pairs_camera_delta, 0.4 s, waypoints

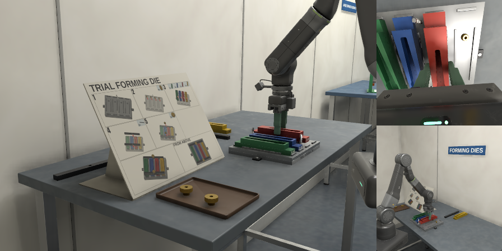R 315 14 1334, 0 98 20, 59 -17 79, 36. Base. Camera 358, 0 -98 -21

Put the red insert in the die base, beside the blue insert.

position x=+0 y=+11 z=+2 rotation rx=+0.0 ry=-0.8 rz=-0.1 grip=-36 | base forward=+0 left=+0 turn_left=+0.0
